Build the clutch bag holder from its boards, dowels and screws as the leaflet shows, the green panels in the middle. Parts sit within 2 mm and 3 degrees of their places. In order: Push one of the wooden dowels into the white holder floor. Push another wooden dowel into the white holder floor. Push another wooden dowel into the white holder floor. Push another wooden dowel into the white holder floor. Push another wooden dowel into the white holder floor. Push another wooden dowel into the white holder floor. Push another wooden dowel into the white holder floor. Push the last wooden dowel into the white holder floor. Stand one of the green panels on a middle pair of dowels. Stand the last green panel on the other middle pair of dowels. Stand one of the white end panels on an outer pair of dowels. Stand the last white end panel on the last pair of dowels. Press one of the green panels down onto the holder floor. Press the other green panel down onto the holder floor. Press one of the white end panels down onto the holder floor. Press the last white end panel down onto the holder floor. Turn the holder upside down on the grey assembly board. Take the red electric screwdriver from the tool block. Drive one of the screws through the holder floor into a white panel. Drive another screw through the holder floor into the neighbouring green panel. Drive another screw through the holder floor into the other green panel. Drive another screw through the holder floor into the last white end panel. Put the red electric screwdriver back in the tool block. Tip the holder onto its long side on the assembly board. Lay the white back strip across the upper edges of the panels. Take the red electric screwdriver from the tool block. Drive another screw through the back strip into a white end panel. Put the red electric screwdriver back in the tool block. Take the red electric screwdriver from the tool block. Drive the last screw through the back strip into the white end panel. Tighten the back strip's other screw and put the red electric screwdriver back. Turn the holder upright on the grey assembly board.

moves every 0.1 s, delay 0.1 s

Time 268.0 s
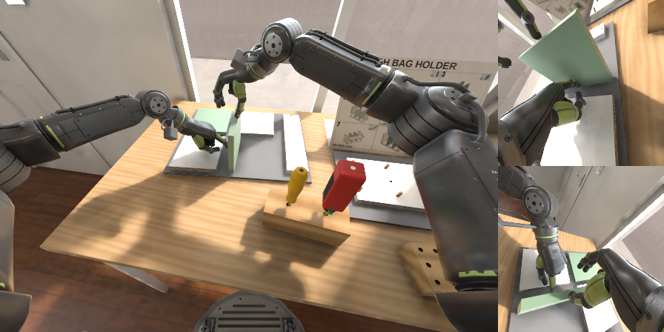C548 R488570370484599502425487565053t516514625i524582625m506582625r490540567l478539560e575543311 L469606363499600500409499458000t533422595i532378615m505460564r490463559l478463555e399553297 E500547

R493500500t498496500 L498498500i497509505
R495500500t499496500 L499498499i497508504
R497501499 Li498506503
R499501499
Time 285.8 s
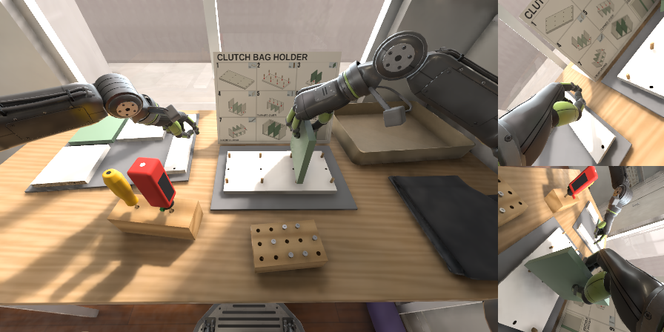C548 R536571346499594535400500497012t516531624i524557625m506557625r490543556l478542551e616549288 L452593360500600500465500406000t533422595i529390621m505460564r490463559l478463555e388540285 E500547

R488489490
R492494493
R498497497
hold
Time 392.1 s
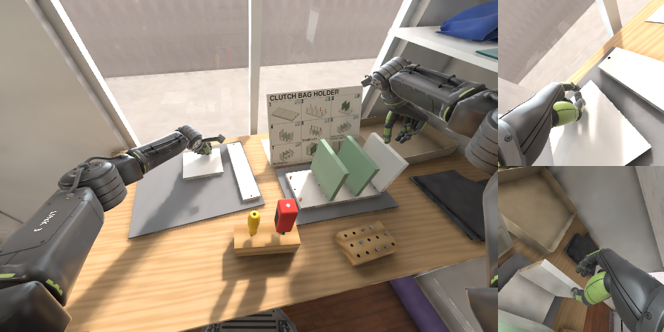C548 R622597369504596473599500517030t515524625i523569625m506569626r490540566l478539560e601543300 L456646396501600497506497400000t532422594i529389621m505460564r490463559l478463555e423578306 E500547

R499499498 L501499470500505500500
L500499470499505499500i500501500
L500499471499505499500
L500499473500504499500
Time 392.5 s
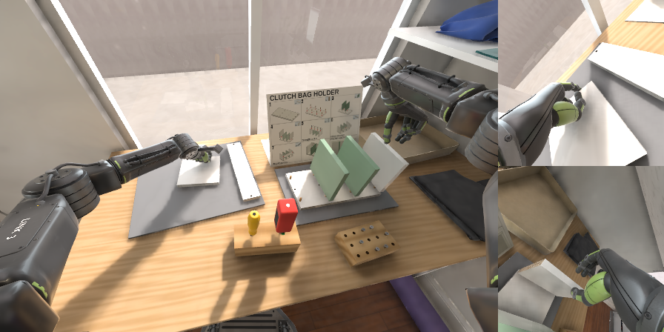C548 R622597369504596473599500517030t515524625i523569625m506569626r490540566l478539560e601543300 L457646382501600497498497400000t532422594i529390621m505460564r490463559l478463555e408578299 E500547

L499499477500504500500i500501501
L499499487
hold
L500499499i500501500
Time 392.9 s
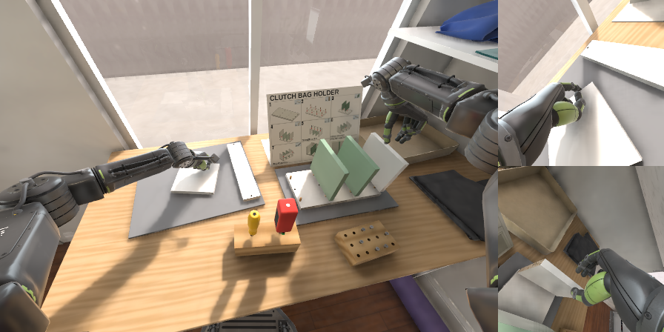C548 R622597369504596473599500517030t515524625i523569625m506569626r490540566l478539560e601543300 L456646375501600497493497400000t532422594i529390622m505460564r490463559l478463555e404578296 E500547

hold
L500499497
L502499490500504500500
L505499483500507499500e493495497
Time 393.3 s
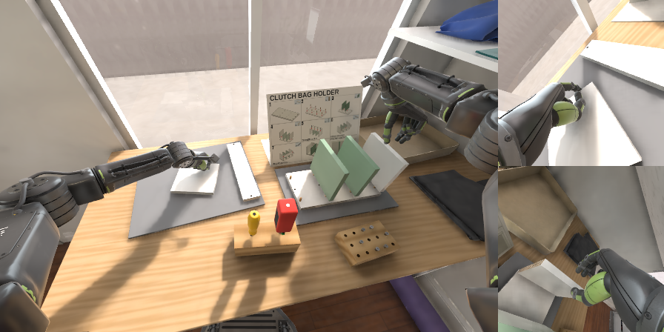C548 R622597369504596473599500517030t515524625i523569625m506569626r490540566l478539560e600543300 L457646374501600497493497400000t532422594i529390621m505460564r490463559l478463555e404578296 E500547

L507499478500509499500e490496494
L506498475500510500500
L504499473500510500500
L501499473500510499500
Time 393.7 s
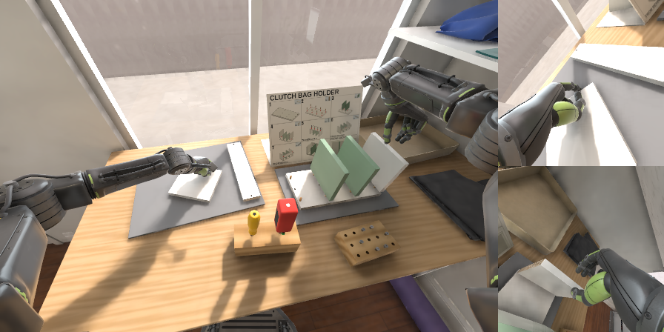C548 R622597369504596473599500517030t515524625i523569625m506569626r490540566l478539560e601543300 L459645365500600497479497402000t532422594i529390621m505460564r490463559l478463555e397577292 E500547

L498499473500510499500
L496499473500510499500
L494499474500510500500
L492499475499509500500
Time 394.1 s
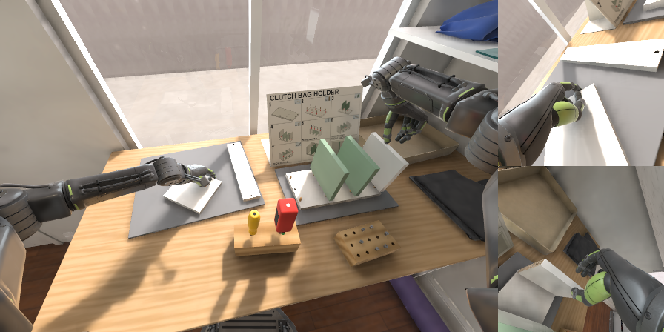C548 R622597369504596473599500517030t515524625i523569625m506569626r490540566l478539560e601543300 L459645355501600497466498406000t532422594i529390621m505460564r490463559l478463555e392576287 E500547

L490500475499509499500
L488500476500509499500
L487499479500508500500
L489499484500507500500e491491490
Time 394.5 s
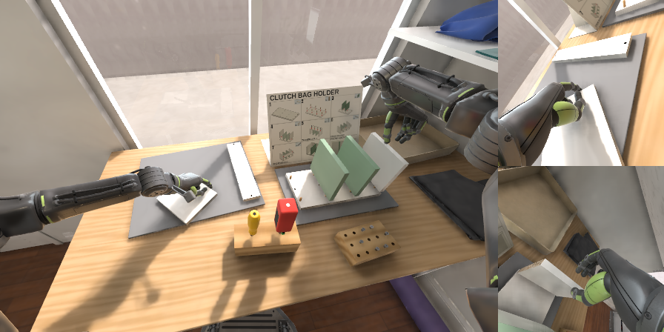C548 R622597369504596473599500517030t515524625i523569625m506569626r490540566l478539560e600543300 L454646343501600497452498412000t532422594i529390621m505460564r490463559l478463555e384573278 E500547

L494499491
L498499497
hold
hold
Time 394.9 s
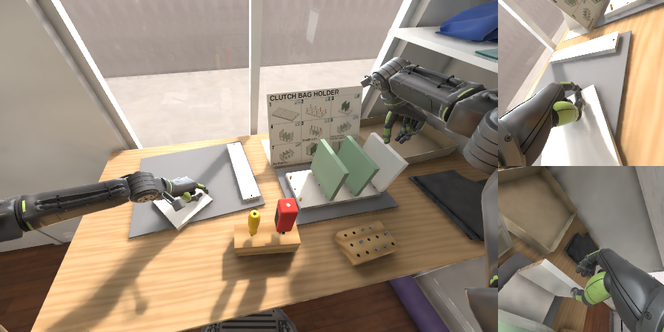C548 R622597369504596473599500517030t515524625i523569625m506569626r490540566l478539560e600544300 L452646340501600497448498415000t532422594i529390621m505460564r490463559l478463555e382571276 E500547

Ri500501500m500500499
Rt515506500i501510501m500505501r500500501 Li500500501
Rt539524492i503536497m500527504r499500517l500499506 Li500499500
Rt549544477i503560482m500558496r496527548l496508530 Li500501500
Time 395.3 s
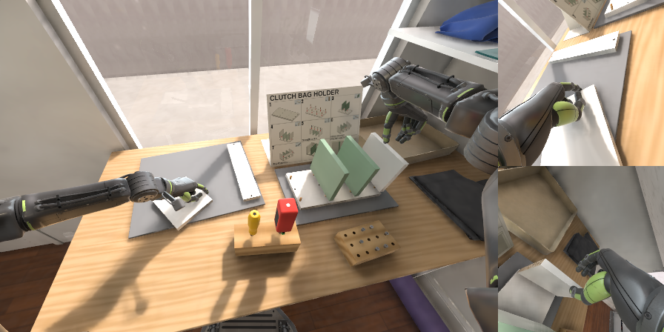C548 R622597369504596473599500517035t534532624i525584626m506579628r490539571l479538561e601543300 L452646340501600497448498415000t532422594i529390622m505460564r490463559l478463555e382571276 E500547

Rt534557462i502556474m499569479r493579545l487543543 Li500501500
Rt501558456i500533478m498548477r494597513l478572524 L500499499500501500500
Rt492536470i500514487m498524481r496573482l485568497
Rt489516488i500504496m499505496r500522488l494533488
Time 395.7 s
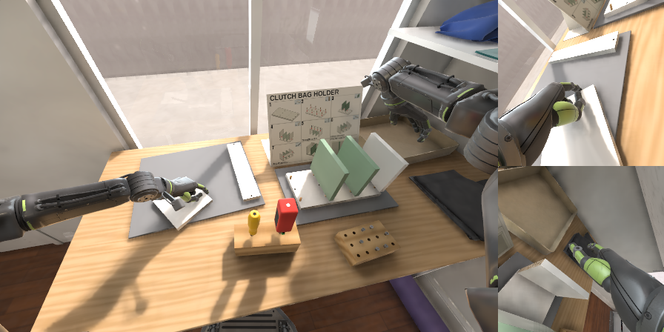C548 R622597369504596473599500517030t563599576i527640600m505648607r483635607l459606599e600543300 L452646340501600497447497415000t532422594i529390621m505460564r490463559l478463555e382571276 E500547

Rt494502501i501498503m500491507r500502498l499509493
Rt494493511i502490509m500450522r501477513l500496503
Rt489486516i502478517m501405500r504426509l507462512
Rt482481515i501476516m501408452r507404470l517428492
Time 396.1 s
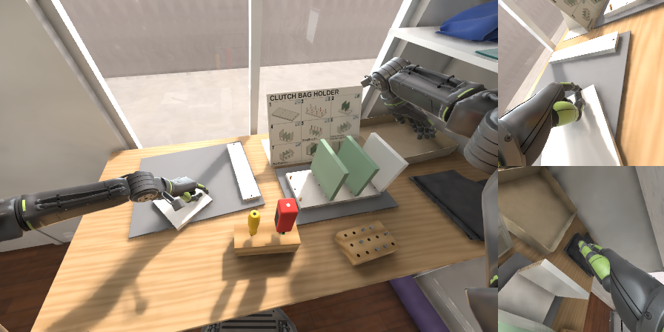C548 R622597369504596473599500517011t555598582i528634607m505614625r484622614l459610596e601543300 L452646340501600497447498415000t532422594i529390621m505460564r490463559l478463555e382571276 E500547

Rt479484509m500449440r506433444l517434459
Rt485490504i500491504m500489460r503477452l518470452
Rt494495502i500494503l505495475
Rt499498500m500500496r500500494l500500493
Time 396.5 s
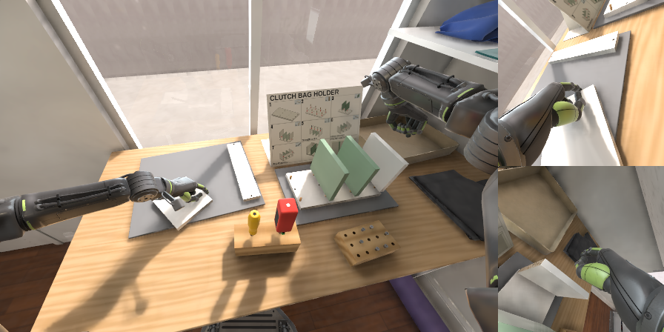C548 R622597369504596473599500517000t533580594i529613620m505540566r490537565l478537559e601543300 L452646340501600497447498415000t532422594i529390621m505460564r490463559l478463555e382571276 E500547

Ri500498501r500501495l500501497 L500497499
Rl500501497 L501489501
Rt500499500 L503479502
L502472502
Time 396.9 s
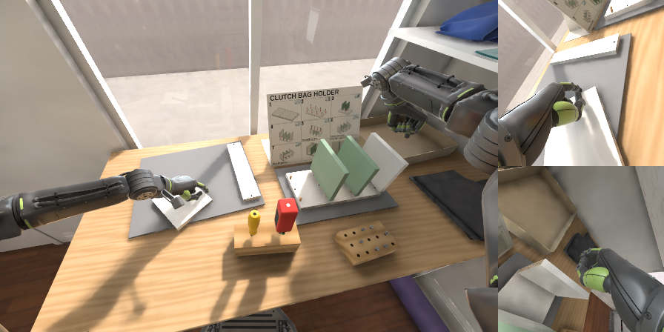C548 R622597369504596473599500517000t533578594i529610621m505541564r490538559l478538555e601543300 L452641341501600497447498415000t532422594i529390622m505460564r490463559l478463555e382570276 E500547

R499497499500498500500 L501470500
R494493499500493501500 L501475500500501499500
R487490498500487502500e510489490 L502483501501503498500
R480490498500483503500e511488490 L503487503502504498500
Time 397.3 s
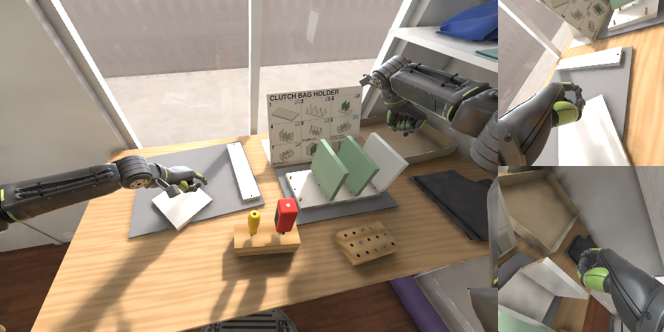C548 R619595369506596473596502527000t533578594i529610621m505541564r490538559l478538555e603541298 L453631341502600497445499416000t532422594i529390622m505460564r490463559l478463555e381566275 E500547

R474491498500483503500e509492491 L504487504502504498500
R470494499501483503500e507494493 L505489504501504498500
R468496499501482503500e505494495 L505490505501504498500
R467497499500482503500 L506491505502504498500
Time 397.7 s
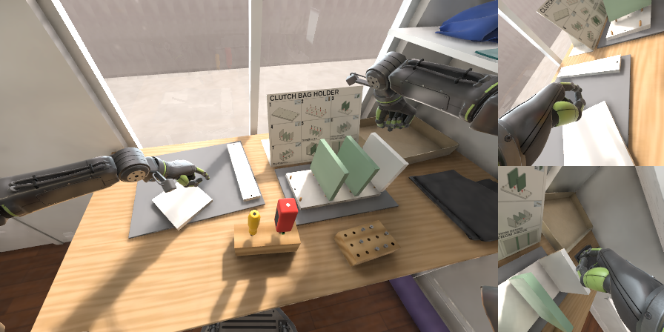C548 R607593369509597476585505552000t533578594i529610621m505541564r490538559l478538555e607537294 L455627344505600499440502420000t532422594i529390622m505460564r490463559l478463555e381564277 E500547

R466498498500482503500 L506492505502503498500
R465498499500483503500 L506493505501503498500
R465500499500483503500 L506494505501504498500
R464502499501482503500 L506495505502504498500
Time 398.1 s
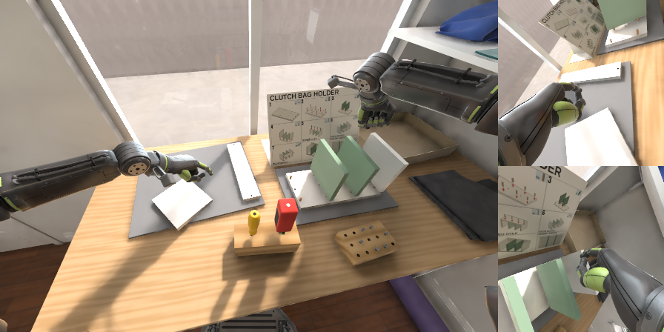C548 R592592369511597479568508573000t533578594i529610621m505541564r490538559l478538555e608537294 L458624346508600501436506424000t532422594i529390622m505460564r490463559l478463555e382564278 E500547

R464503498501482503500e497498502 L506495505502504498500
R464503498500483503500 L507496505501504498500
R464503499500483503500 L507496505501504498500
R464505499500482503500 L506497505502504498500
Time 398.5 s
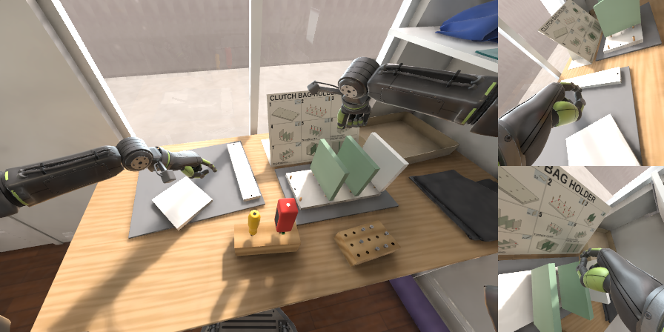C548 R576594369513598483546510588000t533578594i529610621m505541564r490538559l478538555e606537295 L461622349511599503431509428000t532422594i529390622m505460564r490463559l478463555e384564281 E500547

R464506499500482503500 L507499505502504497500
R465507499500482503500 L507500505502503497500
R465508499501482503500e493503506 L506500505502503498500
R466509498501483503500e493503506 L506501505501504498500
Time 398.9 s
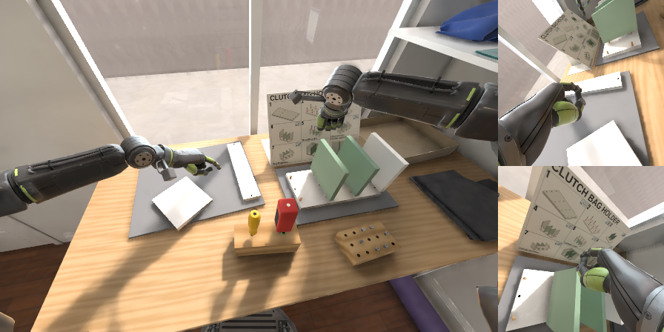C548 R562597369514598486523511597000t533578594i529610621m505541564r490538559l478538555e605538296 L464622351514599505428514432000t532422594i529390622m505460564r490463559l478463555e385565282 E500547

R468510498500483503500e492506507 L506502504501504498500
R469511499500482503500e493507506 L506503504502504498500
R471511499501482503500 L506504504502504498500
R474512498501483503500 L505504503502504498500
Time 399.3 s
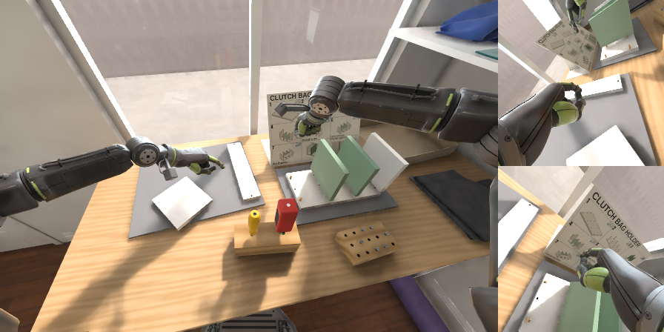C548 R546603369513599490492511599000t533578594i529610621m505541564r490538559l478538555e601541300 L467624354518598506424518437000t532422594i529390622m505460564r490463559l478463555e388568284 E500547

R478513498500484503500 L504505502501503498500
R486511499500487503500 L503504502501503499500
R494508499501490502500 L502503500
R499504499 L501501499501501500500
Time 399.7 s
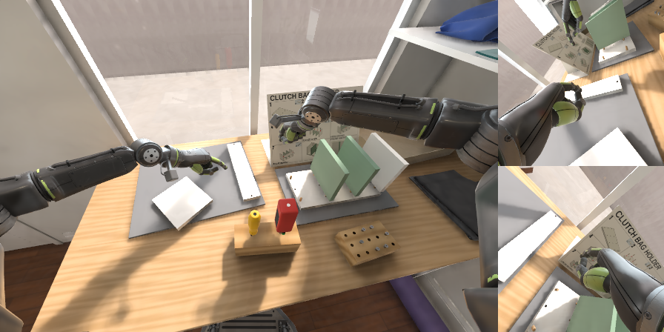C548 R539608369512599493474510596000t533578594i529610621m505541564r490538559l478538555e600544301 L468626355520598506422520441000t532422594i529390622m505460564r490463559l478463555e389570285 E500547

R500500499500499501500
hold
hold
hold
hold
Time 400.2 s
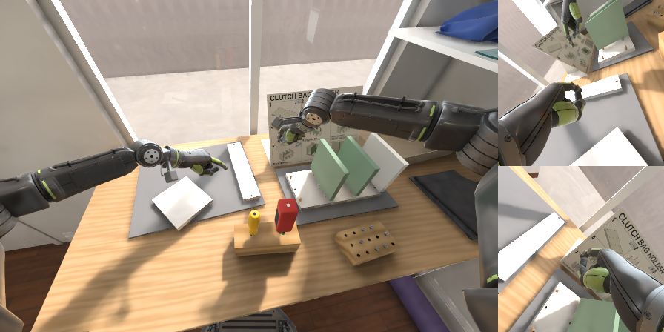C548 R539609369511599493471510595000t533578594i529610621m505541564r490538559l478538555e600545301 L468626355520598507422520441000t532422594i529390622m505460564r490463559l478463555e389570285 E500547

R502500499 L501499499
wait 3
Lt500502503m500500501
Lt499515516i498501501m500501513
Lt494545530i496502502m500490540r500499501l500500501
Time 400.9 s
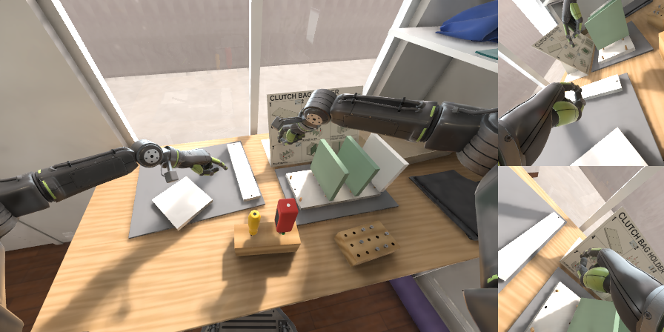C548 R539609369511599493471510595000t533578594i529610621m505541564r490538559l478538555e600546301 L468627355520598507422520441000t532423596i529390622m505460565r490463559l478463555e389570285 E500547

Lt488571527i496503502m500459556r500499503l500499502
Lt485570512i497503502m502436544r500498506l501499503
Lt488548499m501453520l501500502
Lm500471502l501500502
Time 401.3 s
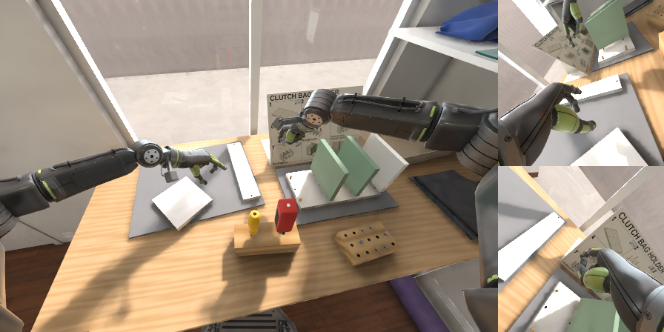C548 R539609369511599493471510595000t533578594i529610621m505541564r490538559l478538555e600546301 L468627355520598507422520441081t519498627i524393624m506411626r490461564l479462557e389570285 E500547

hold
Lr500499501
Lm500498499l500499501
B500499502
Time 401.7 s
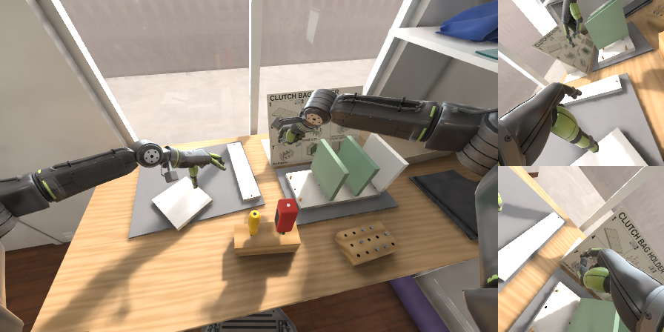C548 R539609369511599493471510595000t533578594i529610621m505541564r490538559l478538555e600546301 L468627355520598507422520441096t515512623i524396625m506394626r490460566l479462559e389570285 E500547

B500497509
B500493522
B500488536
B500484548
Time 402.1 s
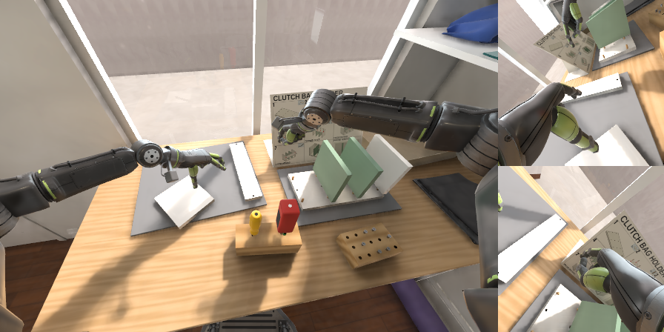C548 R539609369511599493471510595000t533578594i529610621m505541564r490538559l478538555e600546302 L468627355520598507422520441096t515512623i524396625m506394625r490460566l479461559e389570283 E500547

L502498499500500500500 B500481558
B500479566
L501499499 B500477571
B500477573
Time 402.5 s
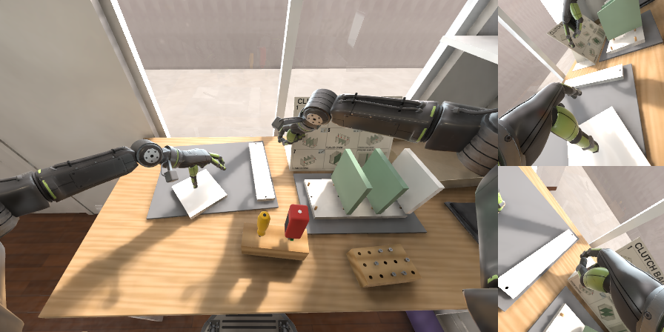C548 R539609370511599493471510595000t533578594i529610621m505541564r490538559l478538555e600546303 L468626356520598507422520441096t515512623i524396625m506394625r490460566l479461559e388570282 E500547

R501499499 B501477572
B501478569
B500480563
B500482554
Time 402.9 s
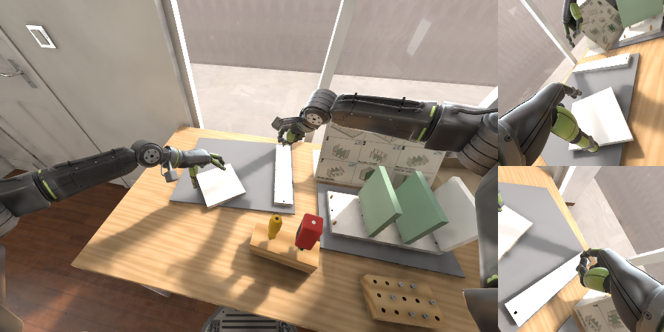C548 R539609370511599493471510595000t533578594i529610621m505541564r490538559l478538555e599546303 L468626356520598507422520441096t515512623i524396625m506394625r490460566l479461559e388570282 E500547

B500486543
B500490531
B500495518
hold
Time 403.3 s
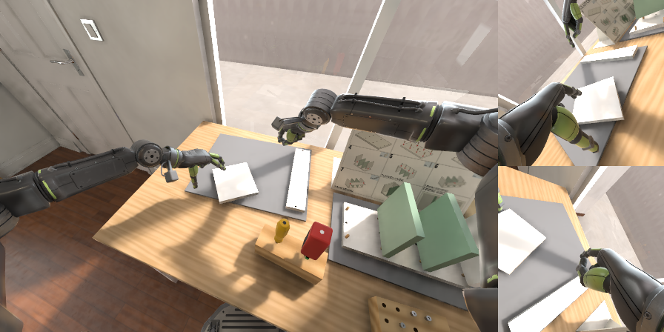C548 R539609370511599493471510595000t533578594i529610621m505541564r490538559l478538555e600546301 L468626356520598507422520441096t515512623i524396625m506394625r490460566l479461559e388570285 E500547

hold
hold
hold
hold
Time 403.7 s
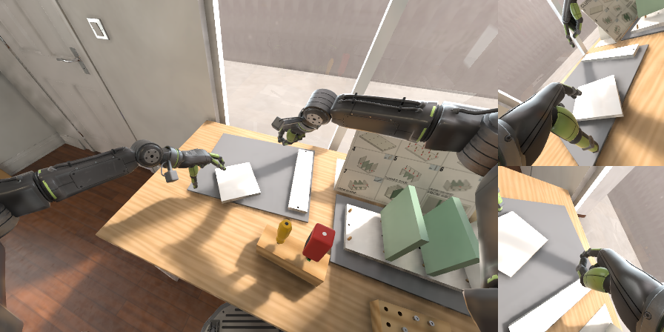C548 R539609369511599493471510595000t533578594i529610621m505541564r490538559l478538555e601546300 L468627355520598506422520441096t515512623i524396625m506394625r490460566l479461559e389570285 E500547

hold
hold
hold
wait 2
R500501499500496501500 L501499499500501500500t500492501i500504500m500505500
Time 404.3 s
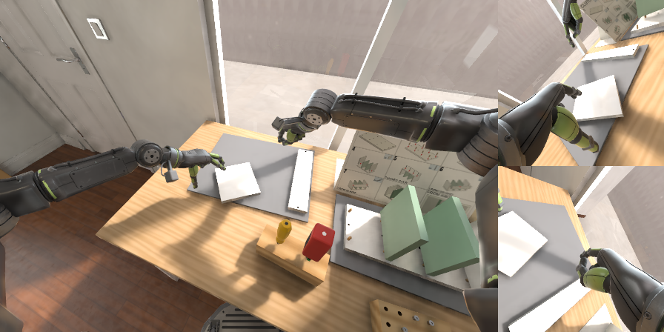C548 R539609369511599493471510595000t533578594i529610621m505541564r490538559l478538555e600546301 L468626355520598507422520441096t515512623i524396625m506394625r490460566l479461559e389570285 E500547

R499504499500491501500 L502500500501502499500t500484501i500512500m500512500
R497509498501487502500 L504501502501502498500t500485501i500510500m500512500
R495513498501485503500 L505502503501503498500t500488500i500507499m500512500
R494517499500484503500 L506503503501503498500i500509499m500512500
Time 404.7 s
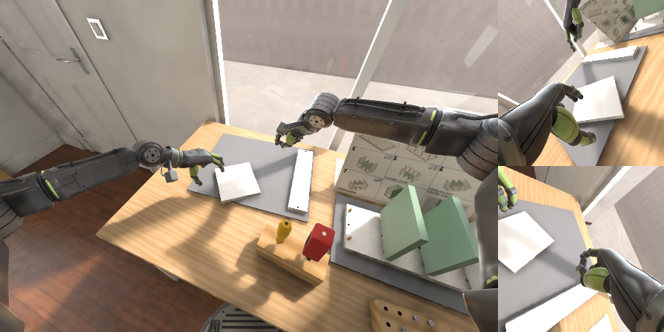C548 R538613369509599496454508588000t533578594i529610621m505541564r490538559l478538555e602549300 L469627357523597507420523444072t515495624i524408626m506408625r490460566l479461559e390572286 E500547

R493519499500483503500 L506504504502503498500t500497500i500500499m500502500
R492519498501482503500 L506504505502504498500t500485499i500506500m500505499r500500499l500500499
R493519498501482503500 L506504504502504498500t500497500i500505500m500504500r499500500l501500500
R493520499501483503500 L506503504502503499500t501485499i499511500m500510499r500500499l500500499
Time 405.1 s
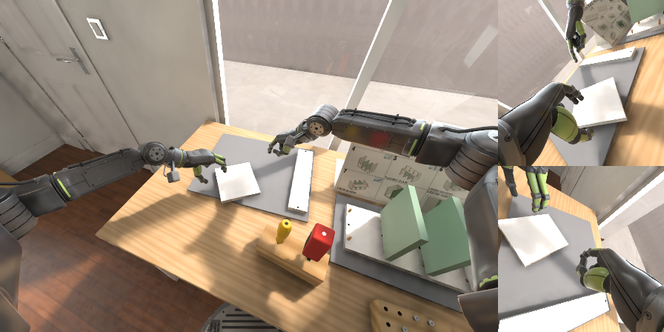C548 R534622369506600498432506573000t533578594i529610621m505541564r490538559l478538555e602556300 L472629359526596508418527450054t515484624i524415625m506415625r490460566l479461559e393576287 E500547

R492520498500483503500 L506504504501503499500t500505500i500502500m500502500r500500501l500500501
R492519498500482502500e490518504 L506503505501504498500
R493519499501482502500e489518504 L506503504502504498500m500498501
R494517499501483503500 L506503503502503498500t500503500
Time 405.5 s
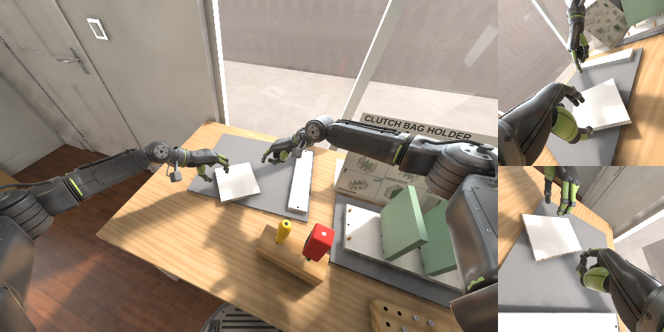C548 R531631369503600499415503553000t533578594i529610621m505541564r490538559l478538555e598565302 L475631361529595509416530455055t515488624i524418625m506418625r490460566l478461560e396579289 E500547

R495514498500484503500 L505502502501503498500
R497509498501487502500 L503501502501503499500
R498504498501490502500
R499501499 L501499499
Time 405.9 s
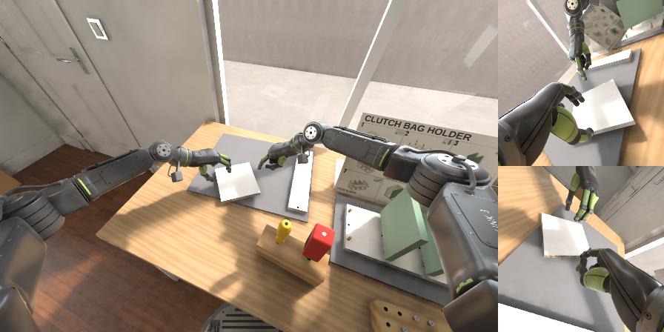C548 R529636369499600500406499535000t533578594i529610621m505541564r490538559l478538555e595571302 L476632363531595509415532458056t515489624i524418625m506418625r490460567l478461560e398582290 E500547

L501499499500500499500
hold
hold
R495503497500500499500 L506503501
